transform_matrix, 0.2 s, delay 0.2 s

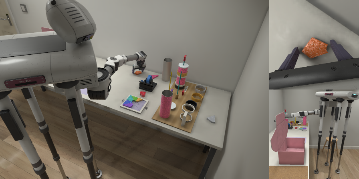R 662 615 22, -4 37 -93, 100 7 -1, 85. Base. Camera 195 -863 1003, 22 76 -61, 96 -28 0
matrix: -0.058 0.998 -0.037 0.662 0.928 0.068 0.367 0.615 0.369 -0.013 -0.929 0.022; gripper: 0.085
base: 0.000 0.000 0.000

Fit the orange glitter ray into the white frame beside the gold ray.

matrix: -0.057 0.998 -0.036 0.662 0.928 0.067 0.368 0.614 0.369 -0.012 -0.929 0.020; gripper: 0.067
